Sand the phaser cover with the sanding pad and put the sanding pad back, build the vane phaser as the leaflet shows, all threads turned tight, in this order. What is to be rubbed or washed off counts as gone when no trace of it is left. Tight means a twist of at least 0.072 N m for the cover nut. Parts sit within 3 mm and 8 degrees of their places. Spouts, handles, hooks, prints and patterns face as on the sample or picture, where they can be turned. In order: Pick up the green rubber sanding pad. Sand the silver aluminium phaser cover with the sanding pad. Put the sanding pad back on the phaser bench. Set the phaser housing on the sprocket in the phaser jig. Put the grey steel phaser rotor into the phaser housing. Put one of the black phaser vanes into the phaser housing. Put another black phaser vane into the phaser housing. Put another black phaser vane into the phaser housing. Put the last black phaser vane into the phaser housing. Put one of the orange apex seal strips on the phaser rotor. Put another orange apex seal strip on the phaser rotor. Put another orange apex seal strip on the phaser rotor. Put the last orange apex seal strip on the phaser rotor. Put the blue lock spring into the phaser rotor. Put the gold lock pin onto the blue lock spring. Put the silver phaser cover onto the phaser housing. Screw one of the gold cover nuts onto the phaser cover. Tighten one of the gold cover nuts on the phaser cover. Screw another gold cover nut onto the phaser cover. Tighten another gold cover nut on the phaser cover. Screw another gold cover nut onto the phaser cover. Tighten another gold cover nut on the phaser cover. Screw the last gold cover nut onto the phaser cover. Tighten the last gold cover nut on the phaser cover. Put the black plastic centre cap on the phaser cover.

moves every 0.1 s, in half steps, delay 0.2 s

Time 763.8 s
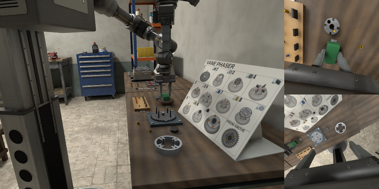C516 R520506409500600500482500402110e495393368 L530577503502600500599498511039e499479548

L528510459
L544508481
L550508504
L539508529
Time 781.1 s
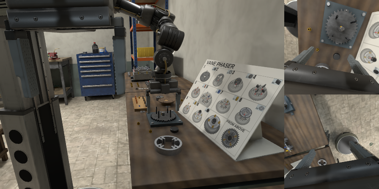C516 R476516308500600501400500500110e435424269 L519570423500600500599500511110e524476478

R496500489 L499504397
L500512413
L503520434
L504528450
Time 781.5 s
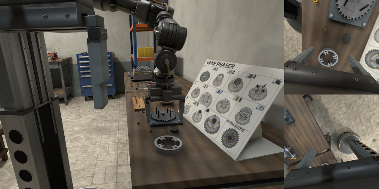C516 R472517300500600501401500510110e427428267 L518570400500600500599500511110e519475454

L505528466
R500500500 L506522479
hold
L501504497
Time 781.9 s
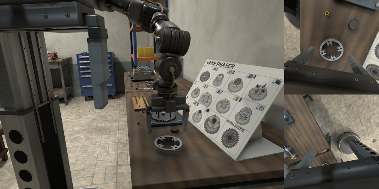C516 R472517300500600500400500510110e427427267 L519575388500600500599500511110e511477442

hold
hold
hold
L500510500
